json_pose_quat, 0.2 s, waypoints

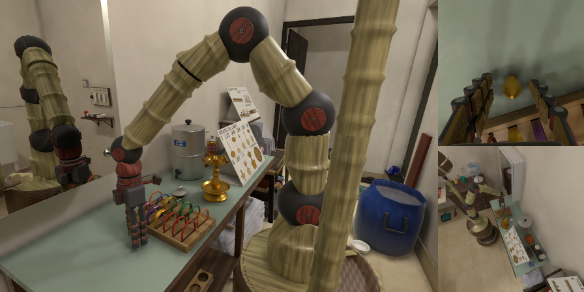R 491 144 34, 1 0 -100, 92 -39 0, 56. Base. Camera 8 547 501, 42 -86 -29, -89 -45 2
{"arm": {"position": [0.491, 0.144, 0.034], "rotation": [0.001, 0.833, 0.553, 0.003], "gripper": 0.056}, "base": [0.000, 0.000, 0.000]}

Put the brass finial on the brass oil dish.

{"arm": {"position": [0.492, 0.144, 0.034], "gripper": 0.017}}
